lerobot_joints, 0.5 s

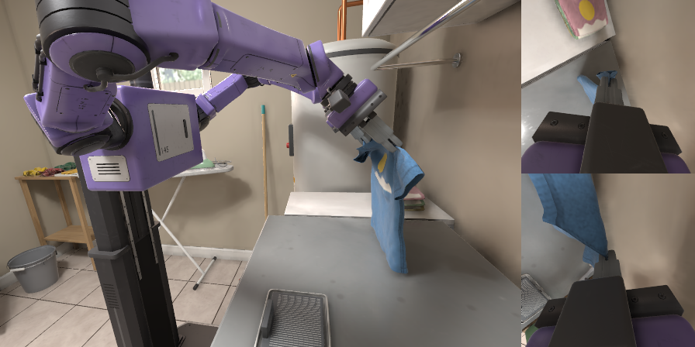R joints 115 35 70 94 -91 -73 -3, 670 -139 1149, 71 -1 -71, 71 -1 71, 2. L joints 130 26 44 89 -76 -51 136, 682 159 1120, 64 -1 -76, 66 -51 56, 3. Torso joints 806. Base. Camera 525 -628 1222, -22 94 -25, 98 21 -6
{"right_j1.pos": 115.0, "right_j2.pos": 35.2, "right_j3.pos": 70.4, "right_j4.pos": 93.6, "right_j5.pos": -90.7, "right_j6.pos": -72.5, "right_j7.pos": -2.6, "right_grip.pos": 3, "left_j1.pos": 129.7, "left_j2.pos": 25.9, "left_j3.pos": 44.4, "left_j4.pos": 88.8, "left_j5.pos": -75.7, "left_j6.pos": -51.2, "left_j7.pos": 135.6, "left_grip.pos": 3, "t1.pos": 805.9, "forward.pos": 0.0, "left.pos": 0.0, "turn_left.pos": 0.0}

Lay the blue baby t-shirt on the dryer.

{"right_j1.pos": 113.3, "right_j2.pos": 42.7, "right_j3.pos": 65.7, "right_j4.pos": 113.9, "right_j5.pos": -101.1, "right_j6.pos": -75.6, "right_j7.pos": 14.0, "right_grip.pos": 1, "left_j1.pos": 132.7, "left_j2.pos": 30.1, "left_j3.pos": 38.2, "left_j4.pos": 107.7, "left_j5.pos": -91.6, "left_j6.pos": -47.9, "left_j7.pos": 153.0, "left_grip.pos": 2, "t1.pos": 806.0, "forward.pos": 0.1, "left.pos": 0.0, "turn_left.pos": 0.0}
